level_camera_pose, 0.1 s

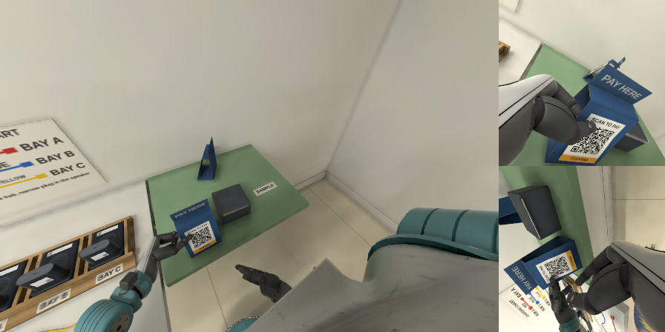R -19 495 135, -86 -43 26, -31 87 39, 6, tips 15 32 124, 15 62 126, 6 43 74. L -187 494 223, 78 27 57, 62 -18 -76, 0, tips 18 -38 123, 17 -49 124, 7 -45 63. Base. Camera 593, 0 68 73, 100 0 0
R495624284414457526469587539006t500500500i500500500m500500500 L453623306578527557562482424000t500500500i500500500m500500500 B500500500

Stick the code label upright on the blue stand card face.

Rm500500499 L454630304578528556562481424000t498489496i502509496
